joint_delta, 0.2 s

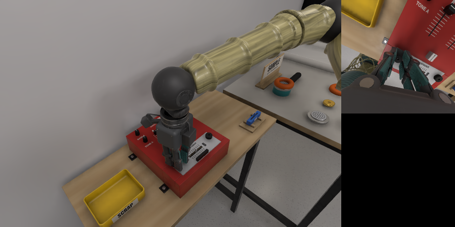R joints 119 36 82 127 -66 -83 -114, 508 -18 97, 1 0 -100, 39 -92 0, 18. Torso joints 412. Camera 208 162 564, 66 -37 -65, -54 -84 -6

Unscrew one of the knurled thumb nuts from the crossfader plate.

R499500501501500500496512
